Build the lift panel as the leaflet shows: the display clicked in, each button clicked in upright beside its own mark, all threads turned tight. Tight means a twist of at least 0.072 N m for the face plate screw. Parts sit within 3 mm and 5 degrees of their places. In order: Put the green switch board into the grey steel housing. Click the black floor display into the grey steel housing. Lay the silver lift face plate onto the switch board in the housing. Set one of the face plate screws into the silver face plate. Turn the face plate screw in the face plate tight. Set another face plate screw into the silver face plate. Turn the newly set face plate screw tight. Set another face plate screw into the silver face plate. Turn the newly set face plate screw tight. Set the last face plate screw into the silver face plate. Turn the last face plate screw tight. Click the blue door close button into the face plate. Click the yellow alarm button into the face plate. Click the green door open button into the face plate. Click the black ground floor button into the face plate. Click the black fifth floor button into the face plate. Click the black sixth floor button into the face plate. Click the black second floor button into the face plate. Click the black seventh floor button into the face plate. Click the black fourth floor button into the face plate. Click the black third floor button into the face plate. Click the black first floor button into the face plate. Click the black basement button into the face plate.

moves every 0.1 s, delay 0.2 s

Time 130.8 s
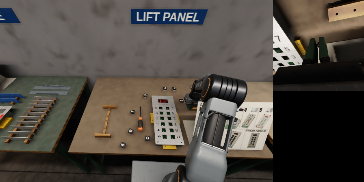C546 R592676371501600500600499496008e568569312

R455500463
R459500459
R463500457
R469500461
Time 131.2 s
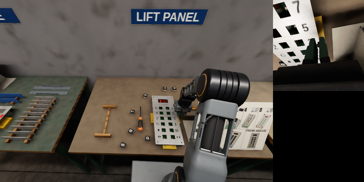C546 R572676355501600500600499496008e559559304

R479500471
R489501484
R495501494
R499500499
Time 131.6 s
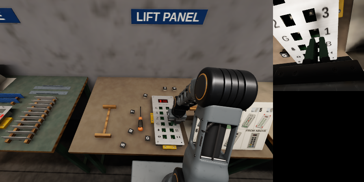C546 R562676342500600500600500496008e554554298

hold
hold
B496500500
B483500500
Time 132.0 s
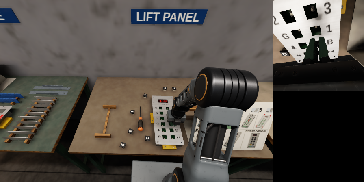C546 R562676342500600500600500496008e554554298

B468500501
B456500502
B452500502
B457500502
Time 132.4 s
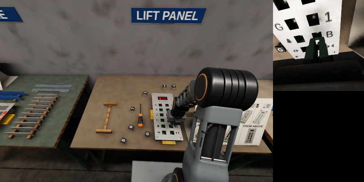C546 R562676342500600500600500496008e554554298

B469500502
B485500501
hold
hold
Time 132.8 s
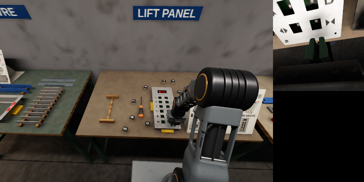C546 R562676342500600500600500496008e554554298

hold
hold
R509503500500495500500
R519506500500491500500
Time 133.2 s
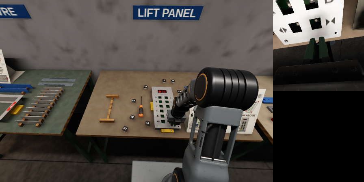C546 R562676342500600500600500496008e554554298

R523507499500489500500
R521506499500490500500
R513504499500494499500
hold
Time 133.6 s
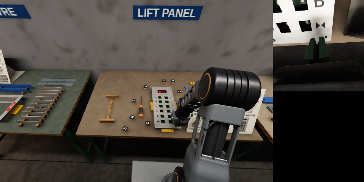C546 R570679341500600500599500511008e559555299

hold
hold
R502503501
R504507502
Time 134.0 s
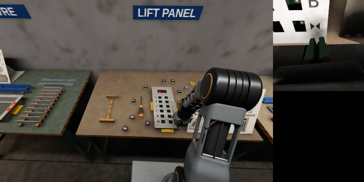C546 R572679341501600500599499512008e559556300

R503510502
R502509501
R501506500
R500505500
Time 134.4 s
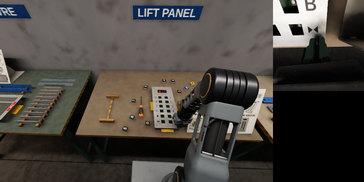C546 R573682342501600500599499512008e560558302

hold
hold
R500500500
R500498500
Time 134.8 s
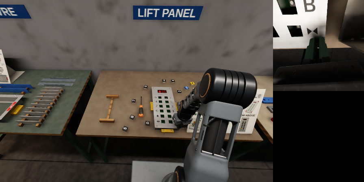C546 R573683342501600500599499512008e561558303

hold
R500499499
R500501499
R500502500
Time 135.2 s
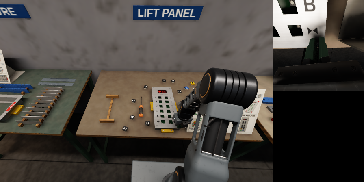C546 R573682342501600500599499512008e560558302

R500503500
R500503500
hold
hold
R500500500
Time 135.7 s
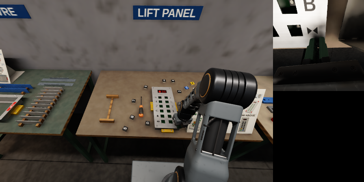C546 R573683342501600500599499512008e561558303

R500498500
hold
R500499501
R500501501
R500502500
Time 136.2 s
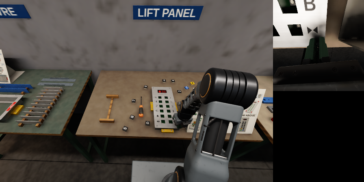C546 R573682342501600500599499512008e560558302

R500503500
R500503500
hold
hold
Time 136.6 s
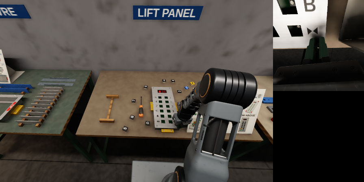C546 R573683342501600500599499512008e561558303

R500499500
R500496500
R500496500
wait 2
R501501500
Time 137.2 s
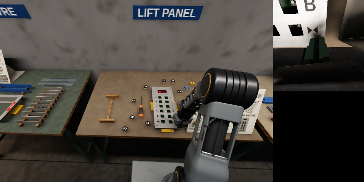C546 R573682342501600500599499512008e560558302

R501502500
hold
R500501500
hold
hold
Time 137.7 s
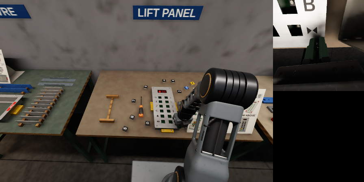C546 R573683342501600500599499512008e561558302

hold
R500501500
hold
R500502500
R500502500
R500502500
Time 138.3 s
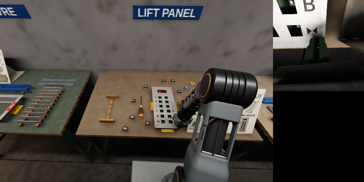C546 R573683342501600500599499512008e561558303

R500502500
R500501500
R500502500
hold
hold
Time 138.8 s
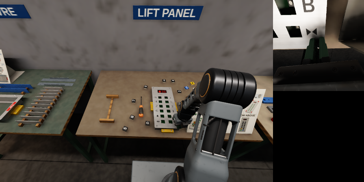C546 R573684342501600500599499512008e561559303

hold
R500501500
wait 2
R500502499
R499502500
hold
R499501501
hold
R500502502
R501502501
hold
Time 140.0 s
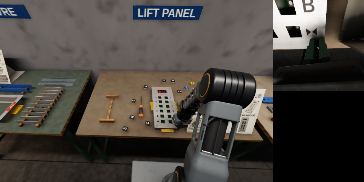C546 R573684342501600500599499512008e561559304

R501501501
R502501501
R502501500
R502502499
R501502499
R501501498
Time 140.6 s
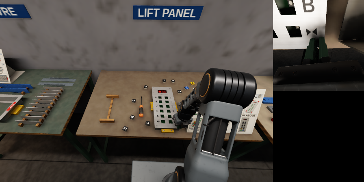C546 R573684342500600500599500512008e561559303

hold
R500502498
R499502497
hold
R498502498
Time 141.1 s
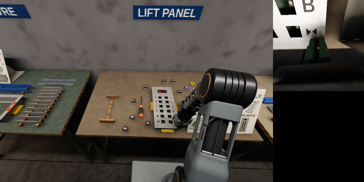C546 R573684342501600501599499512008e561558303

hold
R497502499
hold
R497502500
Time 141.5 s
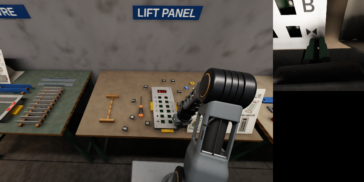C546 R573684342501600501599499512008e560559303

hold
R498502501
R500502501
R501502501
R502502500
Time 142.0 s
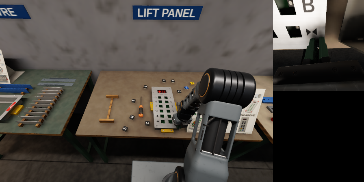C546 R573684342501600500599499512008e560559304

R503502500
R502501500
hold
R501500500 B500500500
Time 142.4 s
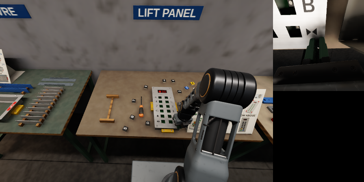C546 R573684342500600500599500512008e561559303

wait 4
R501501500
R501501500500503501500
R501501500500521501500
R501501500500541500500
